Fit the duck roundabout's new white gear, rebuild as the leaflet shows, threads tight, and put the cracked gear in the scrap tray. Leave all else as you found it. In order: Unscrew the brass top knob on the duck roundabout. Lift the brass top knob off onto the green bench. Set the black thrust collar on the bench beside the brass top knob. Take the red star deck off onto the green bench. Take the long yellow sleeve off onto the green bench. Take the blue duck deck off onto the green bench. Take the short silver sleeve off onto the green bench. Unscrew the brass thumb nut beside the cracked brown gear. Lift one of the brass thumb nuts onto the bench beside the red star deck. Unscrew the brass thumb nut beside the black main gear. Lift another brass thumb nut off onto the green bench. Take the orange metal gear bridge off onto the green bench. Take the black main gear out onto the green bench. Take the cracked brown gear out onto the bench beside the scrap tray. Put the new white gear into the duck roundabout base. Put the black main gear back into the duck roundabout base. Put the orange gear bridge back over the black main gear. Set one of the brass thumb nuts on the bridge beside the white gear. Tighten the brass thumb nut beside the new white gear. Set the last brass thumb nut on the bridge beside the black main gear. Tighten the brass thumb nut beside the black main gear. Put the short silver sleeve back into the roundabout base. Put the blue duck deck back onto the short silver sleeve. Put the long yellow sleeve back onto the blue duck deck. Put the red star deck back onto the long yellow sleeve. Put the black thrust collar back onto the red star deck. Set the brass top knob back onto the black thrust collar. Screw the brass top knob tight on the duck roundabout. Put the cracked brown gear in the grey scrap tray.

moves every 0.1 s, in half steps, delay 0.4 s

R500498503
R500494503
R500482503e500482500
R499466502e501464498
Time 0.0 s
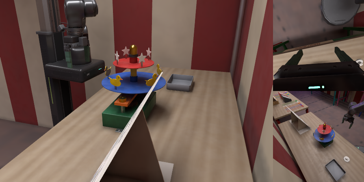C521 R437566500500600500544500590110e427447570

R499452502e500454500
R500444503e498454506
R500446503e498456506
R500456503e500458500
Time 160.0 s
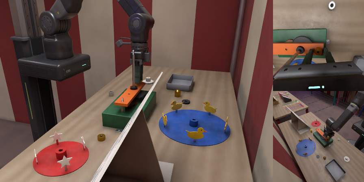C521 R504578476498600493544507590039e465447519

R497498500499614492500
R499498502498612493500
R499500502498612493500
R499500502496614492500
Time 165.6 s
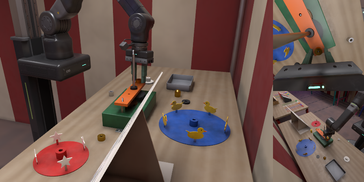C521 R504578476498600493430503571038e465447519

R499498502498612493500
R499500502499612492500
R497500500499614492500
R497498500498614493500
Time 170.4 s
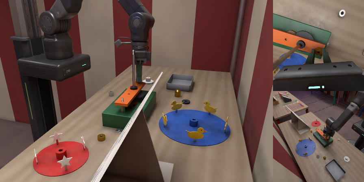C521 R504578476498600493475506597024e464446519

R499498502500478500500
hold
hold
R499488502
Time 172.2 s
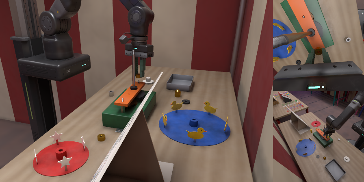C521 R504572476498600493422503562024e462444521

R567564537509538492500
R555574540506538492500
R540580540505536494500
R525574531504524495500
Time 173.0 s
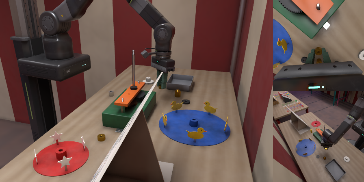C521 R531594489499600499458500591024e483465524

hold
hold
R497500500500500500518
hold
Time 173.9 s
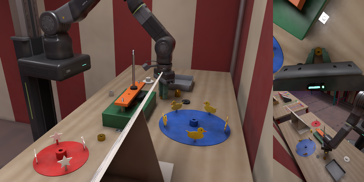C521 R532603490500600500461500592041e487470523

R497436478500488500500
R496428455500480500500
R496426435500472500500
R494426424501466498500
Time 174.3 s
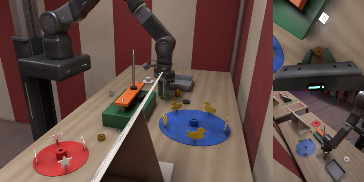C521 R532600490500600500461500592053e485467523

R485430416501462498500
R474436414500462500500
R461446414500462500500
R453456413501462498500
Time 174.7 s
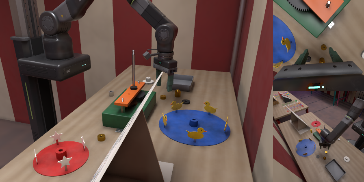C521 R532585479500600500446500584070e478461518

R443464413501462498500
R437472414501462498500
R434476418500464500500
R431482429500466500500
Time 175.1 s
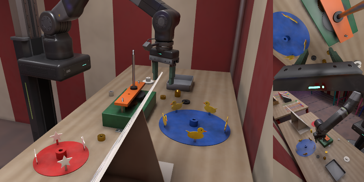C521 R526573461501600501425500566070e470457509

R424496458499474502500
R420512490497482500500
R426526520496488502500
R437534531496494502500
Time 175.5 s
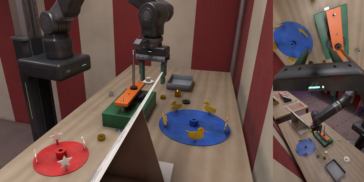C521 R513567443501600503410500543070e462456500

R465540531496498502500
R488542523
R499544514
R501540506
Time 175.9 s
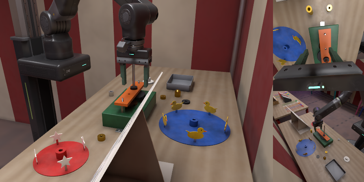C521 R497571441501600501405500531070e457452500

R499524502
R499506502
hold
hold
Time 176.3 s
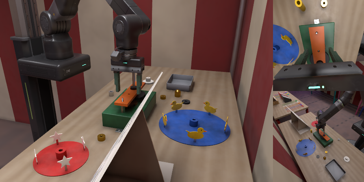C521 R494580445500600500405500531070e459455498

R499498502500500500460
R499498502500500500460
R499498502500500500460
hold
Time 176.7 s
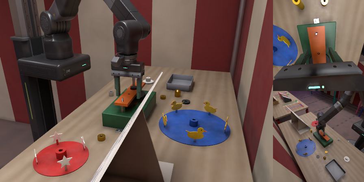C521 R494582445500600500405500531070e460455498

R500498503500500500460
R500498503500500500490
R499496502500500500490
R499490502500500500490
R499474502
R499454504500498500500
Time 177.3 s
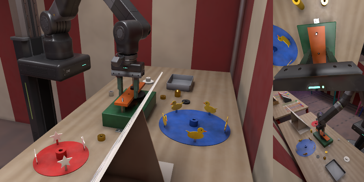C521 R494582445500600500405500531048e460455498

R498434503
R499412502
R499398502
R499394502
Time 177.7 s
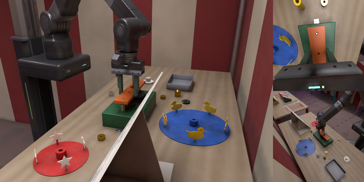C521 R494578445500600500405500531048e458453500

R499398502
R499400502
R500412503
R500432503
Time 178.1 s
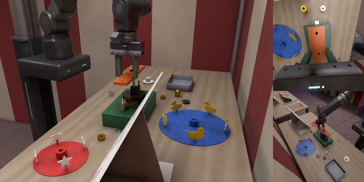C521 R494558445500600500405500530048e451443506

R499456502
R499480502
R499494502
hold
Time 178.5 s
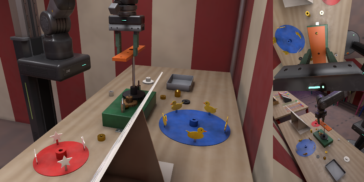C521 R494540445500600500405500530048e446437511

hold
R476498499504496498500
R450502497508492496500
R433518500505498496500
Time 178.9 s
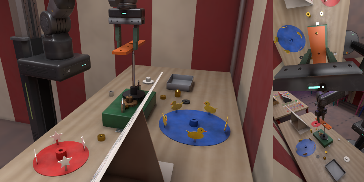C521 R494538445500600500405500530048e445437512

R430538508497506500500
R430560510493510502500
R430574508493510502500
R434584498496508502500
R442590492499502502500
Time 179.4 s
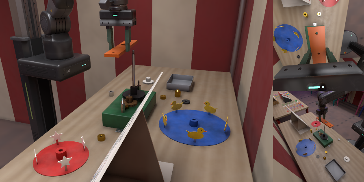C521 R483541444501600503404501529048e439434511

R446594485500498500500
R446592485500496500500
R446592485501496498500
R446592485503496500500
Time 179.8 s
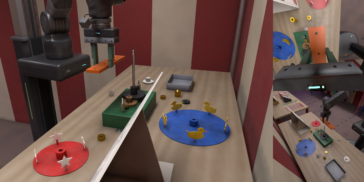C521 R470558445500600499406500534048e439437505

R448592484503496500500
R452590484
R464580491500498500500
R480566497
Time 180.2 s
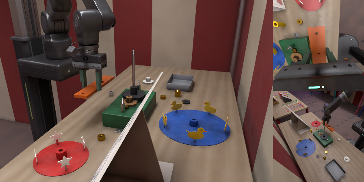C521 R458579441500600499405500532048e441447492

R493548500
R499532502
R500514503
hold
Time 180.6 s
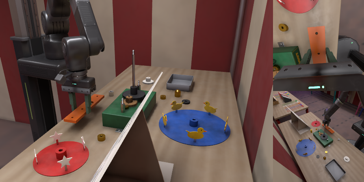C521 R449598438500600500405500530048e442458481

hold
R499500502500500500522
hold
hold
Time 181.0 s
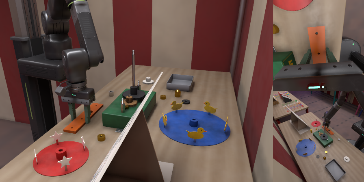C521 R449604437500600500405500530048e444462478

hold
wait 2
R499494504
R499474504
R502452507497500500480
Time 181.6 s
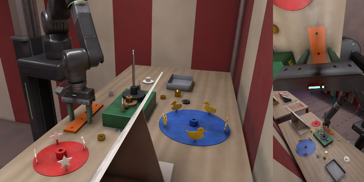C521 R449604437500600500405500530070e444462478

R511442523490502503500
R523444542482504504500
R534446558474506508500
R543446567470506510500
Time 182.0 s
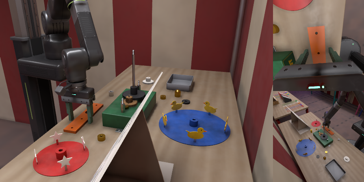C521 R449601438500600500405500530070e443458481

R552448571469502512500
R559452568470500510500
R567456564468496509500
R572456561468492509500
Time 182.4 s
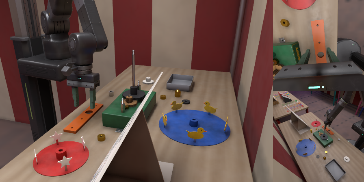C521 R455589447495599485406500533050e447447497

R579458558467490508500
R582458554467490508500
R591468535466494509500
R598478515466500509500
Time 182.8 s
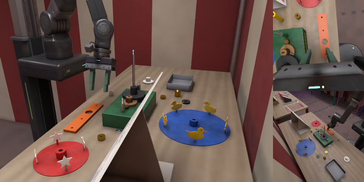C521 R468579461488592463405500531050e454441513

R591494495468504509500
R574506480472506507500
R543524465482504504500
R512540454492502501500
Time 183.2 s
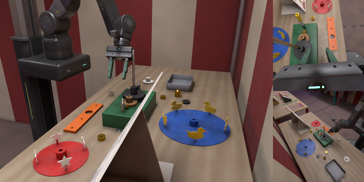C521 R486572470484579441403500526050e465444526

R493544455
R489538464
R491522481
hold
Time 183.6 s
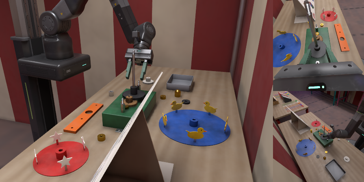C521 R500574465478567429404500529050e476456524

hold
R499498502500500500460
R497500500500500500460
R497500500500500500460
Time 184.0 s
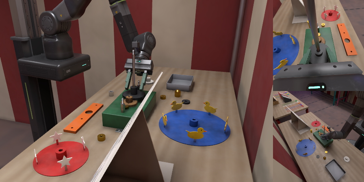C521 R499581459478567429404500529050e478460519

R497498500500500500460
R500498500500500500490
R500498500500500500490
R499498502500500500490
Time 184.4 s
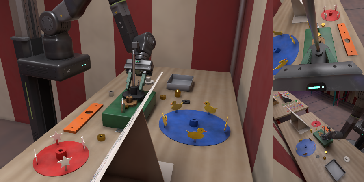C521 R498581459478567429404500529026e478460519

R497494500
R497486500
R497474500
R499460502
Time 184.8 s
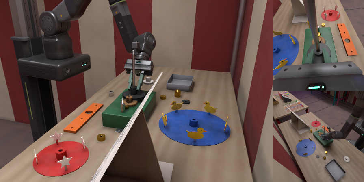C521 R499581459478567429404500529026e478460519

R499440502
R499420502
R497410500
R497406500
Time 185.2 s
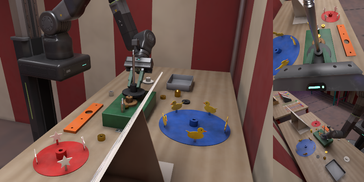C521 R498577459478567429404500529026e475456521

R499404502
R499404502
R497406500
R497412500
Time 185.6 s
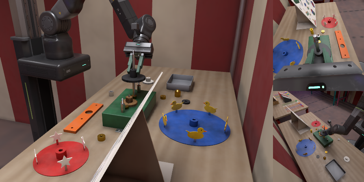C521 R498559459478567429404500529026e466445526

R497426500
R497446500
R500470500
R500488500497500500500
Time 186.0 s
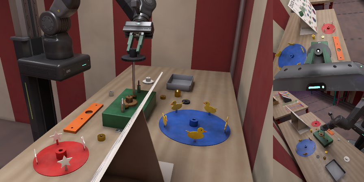C521 R498539459479568429404500529026e455435531

hold
hold
hold
hold
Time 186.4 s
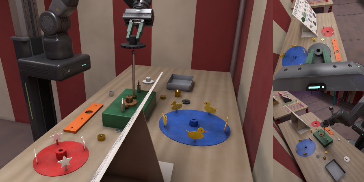C521 R498532459478567429404500529026e451433533

hold
R497498500
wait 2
R496494522497502500500
R493492547494504501500
R490500570490506503500
R487518578490508503500
R484548572492506504500
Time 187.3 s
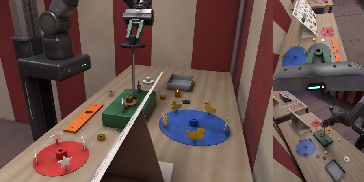C521 R498532459478567429404500529026e451432534

R482572564495504504500
R482584559496502502500
R482586559497502500500
R480588557497502500500
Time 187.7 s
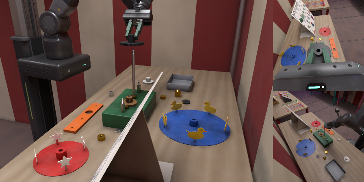C521 R496534474474561425406501533026e454433541

R482588559497502500500
R483586560500500500500
R486584562503498500500
R490584564507496498500
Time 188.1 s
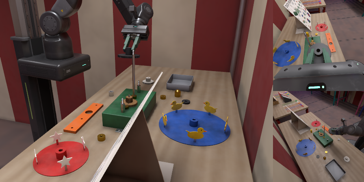C521 R493552486472558424406500535026e467441545

R493586567511496496500
R494584568514494495500
R495580564515492496500
R497572545512494497500
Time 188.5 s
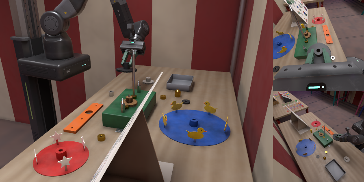C521 R490571499472558423406500534026e479452553

R497562520
R498546506
R499532502
R497516500
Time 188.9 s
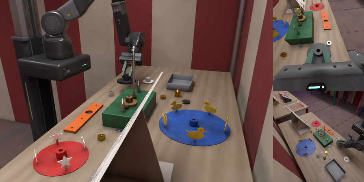C521 R489589513478565428405500530026e487463562

R498504499
hold
hold
R498500499500500500524
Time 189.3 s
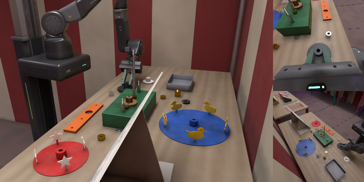C521 R489598514478567429404500530026e491469562

hold
hold
hold
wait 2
R497484500
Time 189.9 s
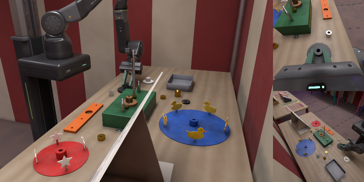C521 R489598514478567429404500529026e491469562

R497460500
R493446492501500498500
R490446480507502498500
R482454457515506496494
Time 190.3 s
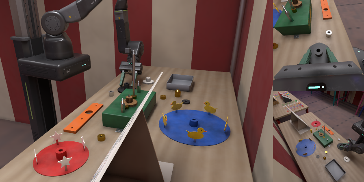C521 R489598514478567429404500529050e490468562

R473464433523510492500
R463470415528512489500
R461470409531510488500
R459470407532506487500
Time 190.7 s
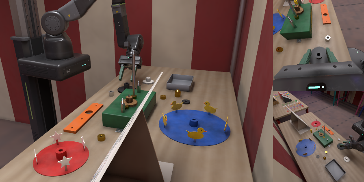C521 R488588512478570432405500530050e482457556

R461472409532502487500
R462474410531500485500
R467476411531496485500
R472476410531494488500
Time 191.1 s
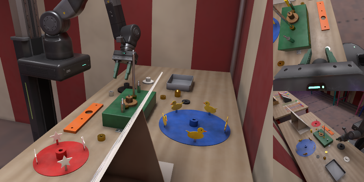C521 R481581494479584450407499537044e468444534

R485478412531494488500
R506482415533494489500
R535486419533494489500
R560492425533494489500
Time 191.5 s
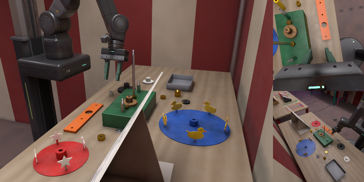C521 R473576474489595471407500537044e453438519

R576496434530494490500
R578502446524496491500
R565512463518498493500
R545526483514500495500
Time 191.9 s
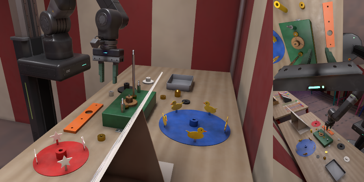C521 R477573456498600495406500533044e450443506

R523542499
R508552509
R501550508
R499538504
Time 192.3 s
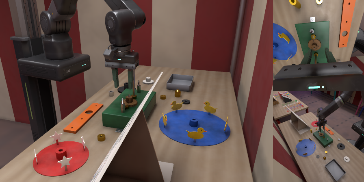C521 R492575445504599512405500531044e456454496

R499520502
hold
hold
hold
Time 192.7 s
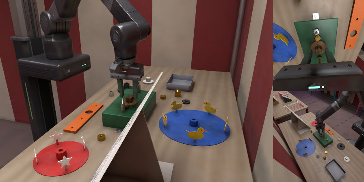C521 R494585446504599514405500531044e460460493

hold
R500498503
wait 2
R500498503500500500460
R500498503500500500460
R498498503500500500460
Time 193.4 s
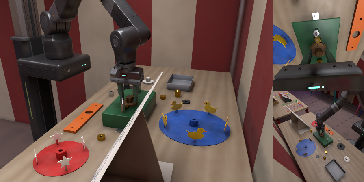C521 R495587446504599513405500531044e460460493

hold
R499498502
R499498502498500499490
R499498502498500499490
R500492503500500500490
R500486503
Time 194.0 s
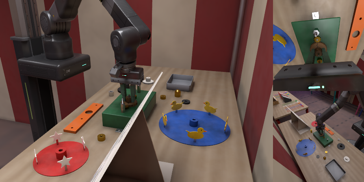C521 R494587446504599514405500531022e460460493

R500468503
R498450503
R498442503
R499444502
